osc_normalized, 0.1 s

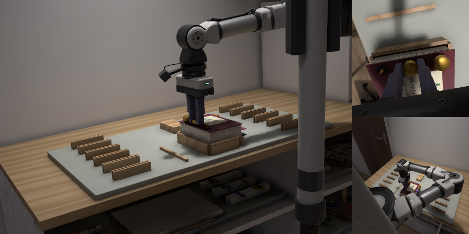R 531 284 99, 1 2 -100, 91 40 1, 24. Base. Camera -612 524 418, 95 -15 -26, -18 -98 -8

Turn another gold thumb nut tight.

[-0.001, 0.000, -0.002, 0.007, 0.007, -0.332, 1.00, 0.000, 0.000, 0.000]
